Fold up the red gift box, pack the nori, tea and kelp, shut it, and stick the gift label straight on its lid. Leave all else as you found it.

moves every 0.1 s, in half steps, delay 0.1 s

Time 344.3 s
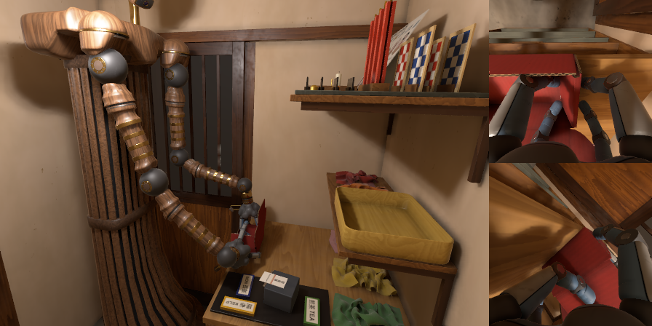C515 R504689538524548584513412546082t500538617i571500681m500640660r424501683e414582496 L520688588521598498451512586056t500538679i540500680m500462679r462500679e410588618

Lt500497500i498501499m500504499r504500499
Lt500495500i499500499m500506499r506500499
Lt500495500m500506500r506500500
Lt500495500i499500500m500505500r505500500
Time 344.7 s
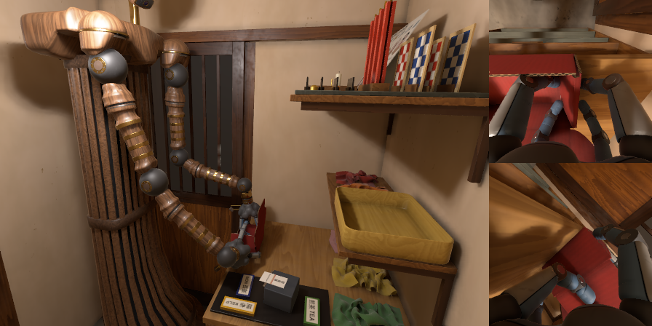C515 R504689538524548584513412546083t500538617i571500681m500640660r424501683e414582496 L520688588521598498451512586048t500534679i539499679m500466679r466500679e410588618

Lt500495500m500499500r505500500
Lt500495500i500501500r505500500
Lt500495500r505500500
Lt500495500r505500500
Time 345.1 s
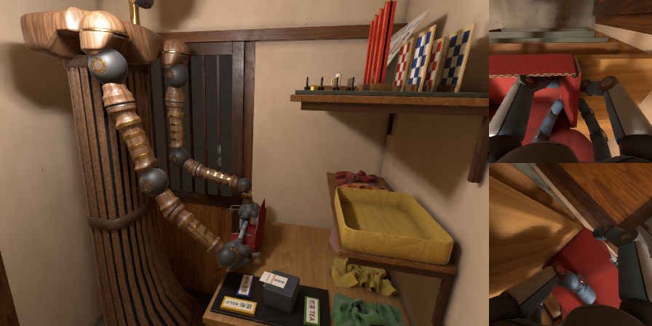C515 R504689538523548584513412546083t500538617i571500681m500640660r424501683e414582495 L520688588521598498451512586042t500528679i539499679m500466679r471500679e410588618

Lt500495500r505500500
Lt500500499r502500500
Lt500494496i489501496m500510496r509500495
Lt500488493i479502491m500520491r518500489
Lt500483491i473501487m500526487r525500485
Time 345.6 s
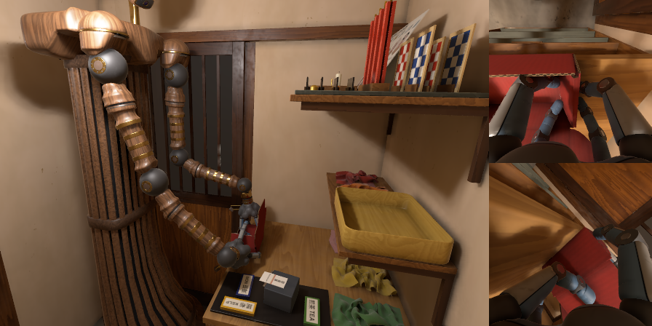C515 R504689538523548584513412546083t500538617i571500681m500640660r424501683e414582495 L520688588521598498451512586038t500525678i538499679m500467678r475500679e410588618

L497498499i482501492m499518491r520499489
Lt500490495i493501498m498510495
Lt500491495i498501500m498507497
Li498502500m497507497
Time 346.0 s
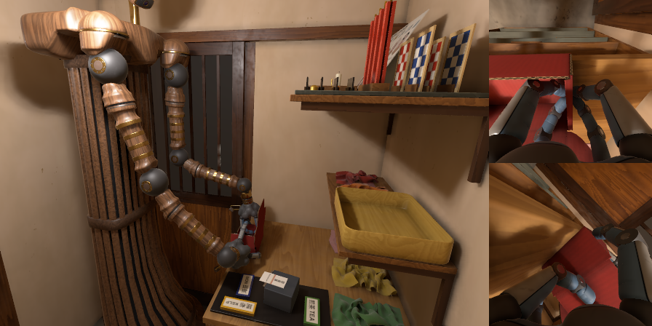C515 R504688538523548584513412547082t500538617i571499681m500640660r425500683e414582495 L520688588522598498451512587013t500515674i519499671m501482672r486502673e410588618

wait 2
Lm496507497
hold
Li498503499r513498492
Lt500491494m495507496
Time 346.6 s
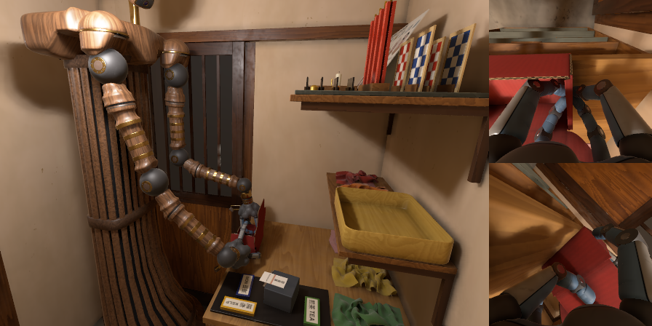C515 R504688538523548584513412547082t500538617i571499681m500640660r425500683e414582495 L520688588522598498452512587013t500515674i520499672m501482673r487502673e409588618

Li499503500
L496502498
L496508498498500501500t499490494i499503500r514498492
L497512499496500500500i499504500
